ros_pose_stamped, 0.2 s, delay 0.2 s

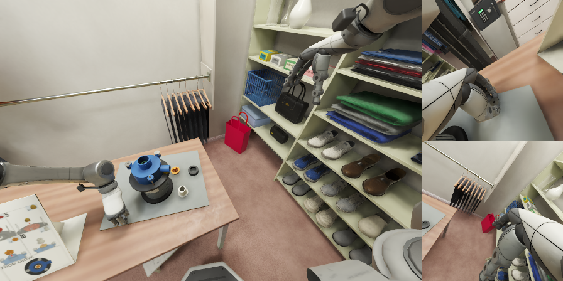R 499 -323 527, 0 0 -100, 100 0 0, 104, tips 9 -10 133, 25 112 135, 7 113 135, -11 113 131. L 415 349 28, 1 0 -100, 91 41 1, 16, tips 16 -35 134, 25 -67 135, 6 -67 135, -10 -44 64. Base. Camera 138 -11 699, 73 -10 -68, -13 -99 0
right_pose: {position: {x: 0.4991, y: -0.3231, z: 0.5274}, orientation: {x: -0.707, y: -0.707, z: 0.000, w: 0.001}}
right_gripper: {position: 0.1037}
right_thumb: {thumb_x: 0.0088, thumb_y: -0.0100, thumb_z: 0.1331}
right_index: {index_x: 0.0249, index_y: 0.1122, index_z: 0.1349}
right_middle: {middle_x: 0.0065, middle_y: 0.1127, middle_z: 0.1353}
right_ring: {ring_x: -0.0114, ring_y: 0.1131, ring_z: 0.1313}
left_pose: {position: {x: 0.4154, y: 0.3495, z: 0.0283}, orientation: {x: 0.541, y: 0.841, z: 0.002, w: 0.002}}
left_gripper: {position: 0.0164}
left_thumb: {thumb_x: 0.0160, thumb_y: -0.0347, thumb_z: 0.1335}
left_index: {index_x: 0.0251, index_y: -0.0673, index_z: 0.1353}
left_middle: {middle_x: 0.0064, middle_y: -0.0673, middle_z: 0.1347}
left_ring: {ring_x: -0.0105, ring_y: -0.0441, ring_z: 0.0636}
base: {forward: 0.0000, left: 0.0000, turn_left: 0.000}

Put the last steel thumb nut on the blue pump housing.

right_pose: {position: {x: 0.4992, y: -0.3230, z: 0.5274}, orientation: {x: -0.707, y: -0.707, z: 0.000, w: 0.001}}
left_pose: {position: {x: 0.4159, y: 0.3496, z: 0.0881}, orientation: {x: 0.541, y: 0.841, z: 0.002, w: 0.002}}
left_gripper: {position: 0.0015}
left_thumb: {thumb_x: 0.0160, thumb_y: -0.0446, thumb_z: 0.1307}
left_index: {index_x: 0.0242, index_y: -0.0621, index_z: 0.1339}
left_middle: {middle_x: 0.0063, middle_y: -0.0622, middle_z: 0.1328}
left_ring: {ring_x: -0.0105, ring_y: -0.0456, ring_z: 0.0607}
